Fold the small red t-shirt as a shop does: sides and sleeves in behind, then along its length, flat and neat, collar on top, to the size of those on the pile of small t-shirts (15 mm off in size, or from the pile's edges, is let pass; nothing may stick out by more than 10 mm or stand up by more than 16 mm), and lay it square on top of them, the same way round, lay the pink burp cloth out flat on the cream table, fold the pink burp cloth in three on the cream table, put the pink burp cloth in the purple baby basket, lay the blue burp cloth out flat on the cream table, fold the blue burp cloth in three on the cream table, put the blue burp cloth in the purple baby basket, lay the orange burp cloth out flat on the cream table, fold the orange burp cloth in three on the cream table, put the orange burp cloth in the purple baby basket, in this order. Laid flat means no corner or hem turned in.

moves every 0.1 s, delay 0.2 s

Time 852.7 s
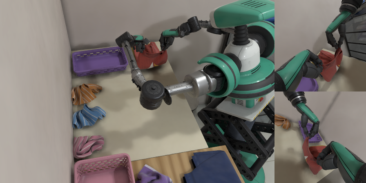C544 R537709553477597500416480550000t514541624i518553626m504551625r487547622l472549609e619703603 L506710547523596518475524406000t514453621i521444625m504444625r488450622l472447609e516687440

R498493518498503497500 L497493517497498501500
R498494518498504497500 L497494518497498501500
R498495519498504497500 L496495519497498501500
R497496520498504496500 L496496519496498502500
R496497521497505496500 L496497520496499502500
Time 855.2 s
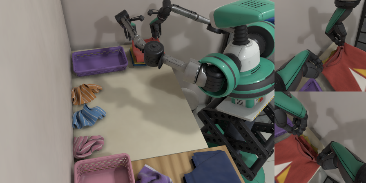C544 R527725606504595470449528581000t514541624i518553626m504552625r487547622l472549609e619702604 L495724597517598491485493401000t514453621i521444625m504444625r488450622l472447609e521684506

R499514507497502498500 L498512508
R499508504498502499500 L499507505
hold
hold
hold
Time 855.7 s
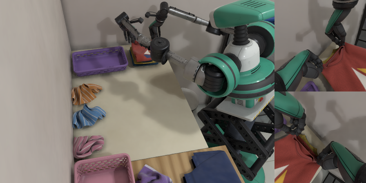C544 R526732610506593464453534582000t514541624i518553626m504552625r487547622l472549609e618704602 L494731601516598488485490402000t514453621i521444625m504444625r488450622l472447609e529686516

R501500500
L500500500
R499500500500499500500 L499500500
R497499499501499501500 L498500500502499500500
R495499499501499502500 L497499501503499501500
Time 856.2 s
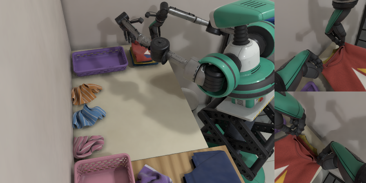C544 R526732610506593465453534582000t514541624i518553626m504552625r487547622l472549609e618704602 L494731601516598488486490402000t514453621i521444625m504444625r488450622l472447609e529686516

R494500498501498502500 L496500500504499501500
R494500498501498502500 L497500501504499500500
R494499498502498502500 L496500501504499500500
R494499499502498502500 L497500502504499501500
R494499499501498502500 L497500501504499501500
